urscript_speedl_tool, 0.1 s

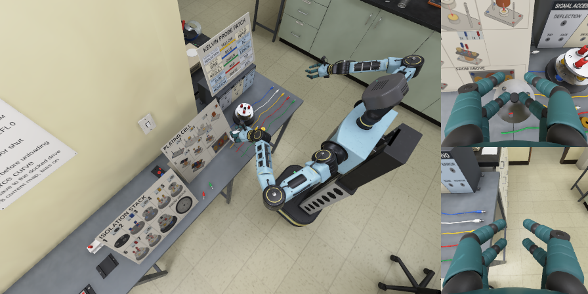R 588 1058 1101, -57 62 54, 69 0 73, 26, tips 19 -21 131, 19 21 131, -19 21 131, -19 -21 131. L 76 1068 634, -54 66 52, 70 0 72, 29, tips 19 23 131, 19 -22 131, -19 -13 129, -19 13 129. Base. Camera 2067, -1 89 45, 100 1 0

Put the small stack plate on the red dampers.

speedl(in_tool([0.000, 0.000, 0.000, 0.00, 0.00, 0.00]), a=5) # right
rq_move(195) # right
set_thumb([0.000, 0.000, 0.000]) # right
set_index([0.000, 0.000, 0.000]) # right
set_middle([0.000, 0.000, 0.000]) # right
set_ring([0.000, 0.000, 0.000]) # right
speedl(in_tool([0.065, 0.110, 0.024, -0.47, -0.01, 0.48]), a=5) # left
rq_move(190) # left
set_thumb([0.000, 0.000, 0.000]) # left
set_index([0.000, 0.000, 0.000]) # left
set_middle([0.000, 0.000, 0.000]) # left
set_ring([0.000, 0.000, 0.000]) # left
set_base([0.000, 0.000, 0.00])
